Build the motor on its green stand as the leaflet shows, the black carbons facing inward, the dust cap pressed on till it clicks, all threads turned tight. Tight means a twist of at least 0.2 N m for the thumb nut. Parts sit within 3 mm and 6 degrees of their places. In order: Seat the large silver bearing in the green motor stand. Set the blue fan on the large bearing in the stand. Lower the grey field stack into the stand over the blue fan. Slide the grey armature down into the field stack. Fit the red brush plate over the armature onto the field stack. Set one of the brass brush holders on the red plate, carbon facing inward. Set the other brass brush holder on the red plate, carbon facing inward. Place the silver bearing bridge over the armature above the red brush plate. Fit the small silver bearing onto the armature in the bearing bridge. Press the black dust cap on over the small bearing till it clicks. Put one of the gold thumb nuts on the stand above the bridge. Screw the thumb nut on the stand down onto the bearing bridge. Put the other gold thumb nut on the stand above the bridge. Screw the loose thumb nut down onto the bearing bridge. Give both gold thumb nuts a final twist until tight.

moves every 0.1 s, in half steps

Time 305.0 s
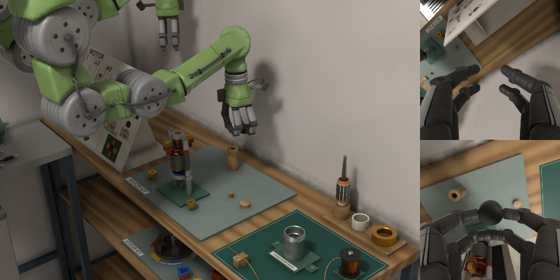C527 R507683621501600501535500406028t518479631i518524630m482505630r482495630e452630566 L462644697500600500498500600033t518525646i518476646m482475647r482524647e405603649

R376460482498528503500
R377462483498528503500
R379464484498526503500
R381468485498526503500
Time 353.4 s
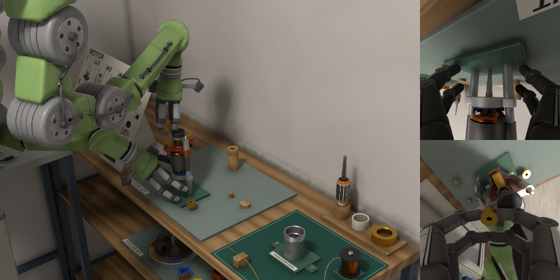C527 R462678622485599498508499400016t518484630i518516630m482506625r482493625e434632558 L468718615574566511485500599093t519555647i518445646m482446647r482554647e346666614

R499500518502612501500t500510496i500484493m500494499r500506499
R501500517501612503500t500506496i500487494m500497499r500503499 Li500489500
R504502516501612503500t500504498i500490496m500500499r500501500 Lt501503499
R507502516502612501500t500503498i500492497m500502501r500498501
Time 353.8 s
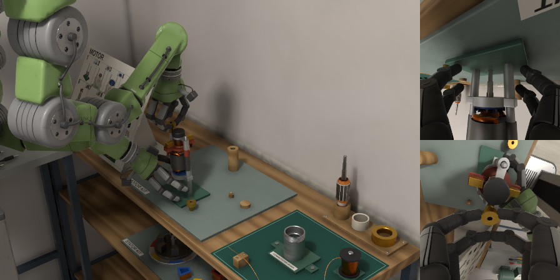C527 R463678625488599510434500425017t518484630i518516630m482507627r482494627e433640556 L468718615574566510486501599093t519556646i518447647m482446647r482554647e346666614

R511502513502612501500t500502499i500494498m500503502r500497502 Lt500501500i500488499
R513502513500610500500i500494498m500503502r500496502
R517502510500610500500t500502500i500495499m500503502
R519502507500610500500t500501500i500496499m500503501r500497501 Lt501500500
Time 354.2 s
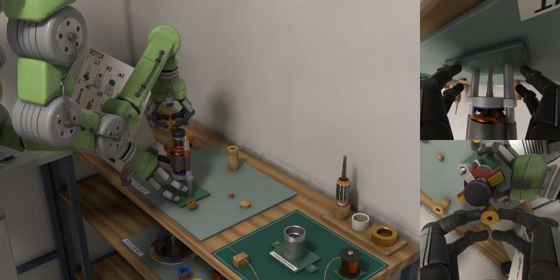C527 R465678626499599516400500496018t518483631i518517631m482510629r482490629e432648555 L468718615575566510485501599093t518556646i518447647m482446647r482554647e346666614

R520502505500610500500 Li500487499
R521502501500610500500r500498501
R519504495499612502500i500496499m500502501 Lt501500500i500487498
R518504490499612502500e497494505 Li500488498e500500500
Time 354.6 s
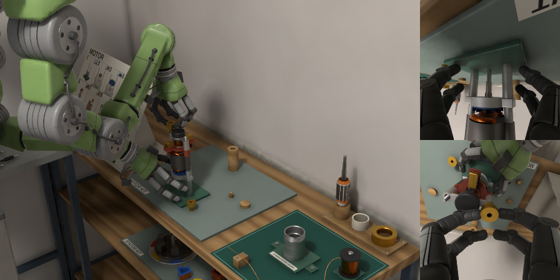C527 R469677626511599512427499569019t518482631i518517631m482512630r482488630e432651557 L468718616574566511485501599093t518554646i518445647m482446647r482554647e346666614

R514504485500612500500r500499500e495480501 Le500500500
R509504482500612500500i500495498m500500499e494470499 Li500490499e502502501
R506504482500612500500t500503499i500494497m500498499r500501499e496466500 Le503502502
R503504483500610500500i500493497r500502499e499462502 Li500490499e500500500
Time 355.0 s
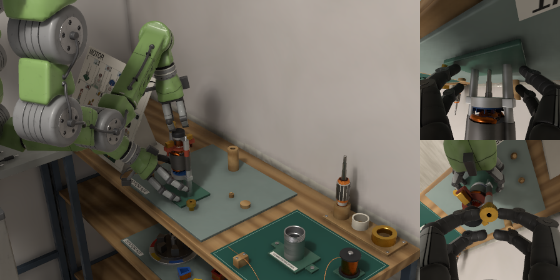C527 R471678622516599501499500600019t518482631i518517631m482512629r482488629e431645557 L468718615574566511485501599093t518554646i518445646m482446647r482554647e346666614

R499504483500610500500t500505498i500492496m500497498r500504498e498460503 Li500490499e500500500
R496502484500612500500m500497499e501458505 Le500500500
R493502484499612502500e503458507 Li500491499e502502501
R491502488499610502500i500494497m500499500e507470509
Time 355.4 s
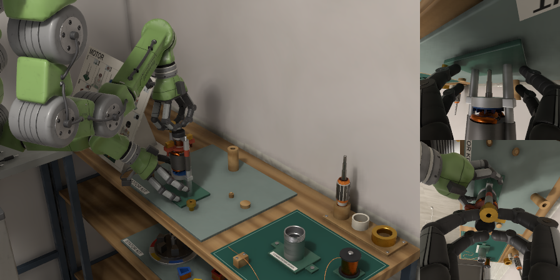C527 R469678619511599489571500571018t518482631i518516631m482509628r482491628e431637558 L468718615574566511485501599093t518554646i518445646m482446647r482554647e346666614

R489502491500604500500t501504499i500495498m500501501r500499501e506486510
R493502496500566500500t501503499m500502501r500498501 Lt502501501i500491500
R498502499500526500500i499496499m500503501r500497502
Lt502500501
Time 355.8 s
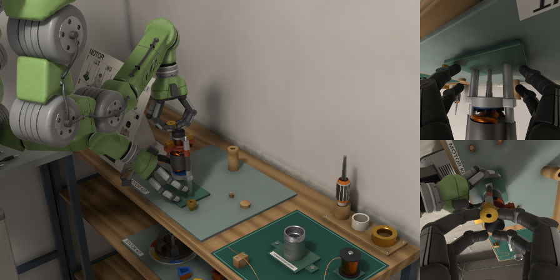C527 R468678617506599486593500537019t519482631i518517631m482511629r482489629e432635559 L468718615574566511485500599093t519554647i518445646m482446647r482554647e346665614

Rt500503499i499497499r500498501
Rt500502499 Lt501500500
Rt500501500i500499500r500500499
Rt500499500i500501500
Rt500499500m500501500r500499500 Li500492500
Rt500498500i500502500m500502500
Rt500497500i500502500m500503500r500497501
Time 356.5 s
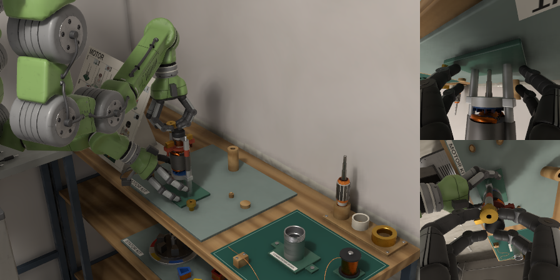C527 R467678618506599486593500538022t519480631i518518631m482513629r482488629e432635559 L468718615574566511485500599093t519554647i518445646m482446647r482554647e346665614

Rt500494499i500505499m500508500r500492500
Rt500496500m500509501r500490501
Rt500499500m500508501 Li500493500
Rt500501500i500502500r500495501
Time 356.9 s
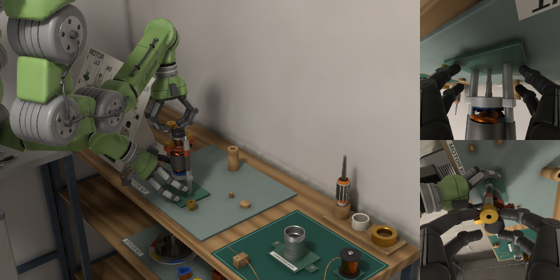C527 R467678618506599486593500538031t519475631i518523630m482521630r482479630e432635559 L468718615574566511485500599093t519554647i518445646m482446647r482554647e346665614

hold
hold
R504500500500492500500 Li500494500
R508500502500454500500
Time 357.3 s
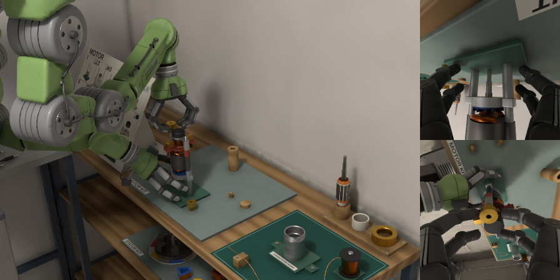C527 R468678618507599486590500543031t519476631i518523630m482523630r482477631e432635559 L468718615574566511485500599093t519554647i518445646m482446647r482554647e346665614

R513502505500412500500
R515502509500388500500
R513500513500384500500
R510500515500384500500e491496480 Li500495500
